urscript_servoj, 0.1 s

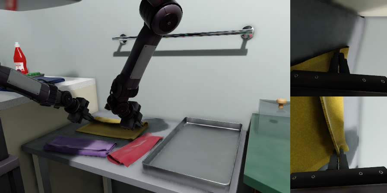R joints 52 -1 -130 52 -6 -50 46, 530 3 750, 74 0 -67, 67 0 74, 3. L joints -8 -2 11 71 -9 -15 -95, 513 267 751, 74 -1 -67, 67 0 74, 3. Torso joints 871. Base. Camera -257 -432 1104, 86 44 -25, 44 -90 -4
servoj([0.9145, -0.0195, -2.2776, 0.9091, -0.1053, -0.8707, 0.7945]) # right
rq_move(248) # right
servoj([-0.1400, -0.0284, 0.1887, 1.2451, -0.1547, -0.2666, -1.6624]) # left
rq_move(248) # left
set_torso([0.871])
set_base([0.000, 0.000, 0.0000])

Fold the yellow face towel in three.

servoj([0.9081, -0.0172, -2.2924, 0.9260, -0.0915, -0.9000, 0.7943]) # right
rq_move(246) # right
servoj([-0.1572, -0.0273, 0.1896, 1.2537, -0.1579, -0.2568, -1.6602]) # left
rq_move(247) # left
